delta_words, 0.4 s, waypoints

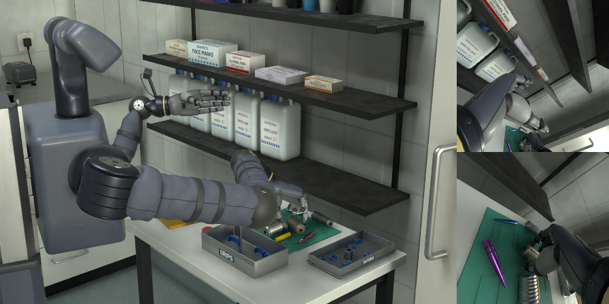R 164 764 1615, 20 97 -15, 94 -14 30, 23, tips 15 20 124, 15 73 125, 6 43 74, -10 40 66, -22 39 60. L -53 481 1852, 78 -9 -62, -62 0 -79, 96, tips 15 12 123, 21 -106 124, 4 -106 125, -13 -107 122, -28 -104 102. Camera 1589, -1 33 94, 100 2 0

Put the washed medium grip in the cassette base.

R right 0 tipaway 0 close 10t500507500i500493500m500500500r500500500l501500499 L right 0
